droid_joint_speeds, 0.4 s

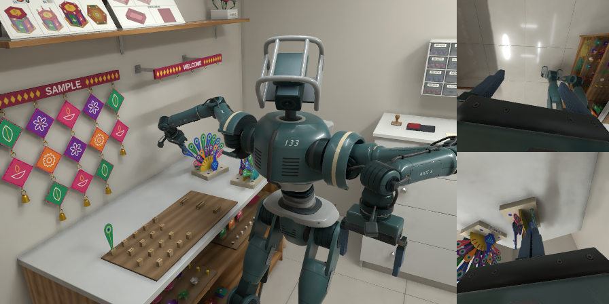R joints 79 131 -106 70 -104 88 -56, -147 -735 931, -55 3 -83, -6 -100 0, 1. L joints -8 109 17 111 111 -92 26, 362 408 1081, 0 0 -100, 0 -100 0, 110. Torso joints 397. Base. Camera 1086 607 1632, -71 -60 -37, -63 77 -3

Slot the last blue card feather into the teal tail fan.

[0.03, 0.01, -0.07, -0.02, 0.00, -0.06, -0.02, 1.00, 0.00, 0.00, 0.00, 0.00, 0.00, 0.00, 0.00, 0.00, 0.000, 0.000, 0.000, 0.000]
